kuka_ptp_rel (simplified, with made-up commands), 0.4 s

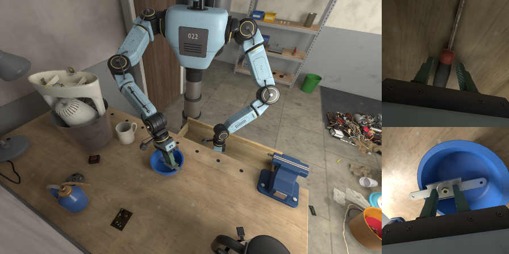R joints 68 12 -100 64 75 -45 91, 535 -1 209, 22 32 -92, -51 -77 -39, 32. L joints 33 37 -89 83 -144 53 -27, 319 214 18, 10 0 -100, -99 3 -10, 48. Torso joints 467. Camera 969 153 882, -71 -11 -70, -20 98 5

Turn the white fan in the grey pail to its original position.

R: PTP_REL {A1 3.45, A2 5.33, A3 -0.42, A4 10.97, A5 -5.59, A6 -1.70, A7 7.03}
R: GRIP(75.9)
L: PTP_REL {A1 0.83, A2 2.70, A3 0.43, A4 5.91, A5 -0.15, A6 3.20, A7 1.36}
